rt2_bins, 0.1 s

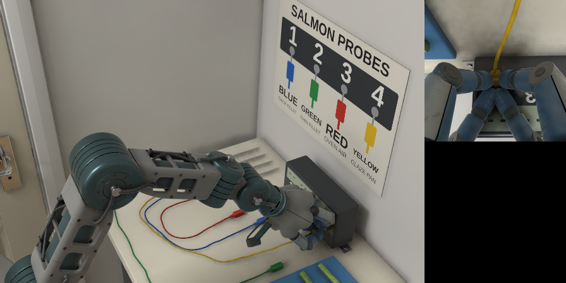R 744 -184 938, 71 -6 -70, 56 65 51, 7, tips 0 -17 156, 19 0 156, 0 9 152, -9 0 152. Camera 70 -826 1826, 43 68 -59, 85 -53 0

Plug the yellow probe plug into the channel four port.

0 129 128 128 128 128 128 255 128 128 128 128 128 128 128 128 128 128 128 128
